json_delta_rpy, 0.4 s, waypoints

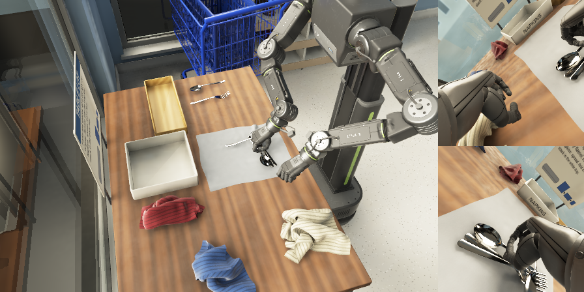R 428 191 824, 0 0 -100, 100 6 0, 0, tips 15 33 89, 17 42 91, 6 37 55, -8 35 48, -18 35 44. L 391 383 877, 0 0 -100, -100 -1 0, 8, tips 15 -25 90, 15 -54 92, 6 -37 62, -8 -34 55, -18 -32 50. Base. Camera 791 1087 1906, -14 -66 -74, -97 25 -3

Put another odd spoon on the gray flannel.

{"right": {"position": {"x": -0.1, "y": 0.3, "z": -4.9}, "rotation": {"roll": 0.0, "pitch": -0.1, "yaw": 0.0}, "thumb": {"thumb_x": 0.3, "thumb_y": 2.9, "thumb_z": -1.3}, "index": {"index_x": 0.2, "index_y": -3.4, "index_z": -2.3}, "middle": {"middle_x": 0.0, "middle_y": 0.1, "middle_z": 0.0}, "ring": {"ring_x": -0.2, "ring_y": -0.6, "ring_z": 0.7}, "little": {"little_x": 0.3, "little_y": 0.0, "little_z": -0.1}}, "left": {"position": {"x": 0.1, "y": 0.1, "z": 0.0}, "thumb": {"thumb_x": 0.5, "thumb_y": -0.3, "thumb_z": 0.0}, "index": {"index_x": 0.1, "index_y": 0.2, "index_z": 0.0}, "middle": {"middle_x": 0.0, "middle_y": -0.1, "middle_z": 0.2}, "ring": {"ring_x": 0.0, "ring_y": -0.1, "ring_z": -0.5}, "little": {"little_x": 0.1, "little_y": -0.3, "little_z": -0.6}}, "base": {"forward": 0.0, "left": 0.1, "turn_left": 0.0}}
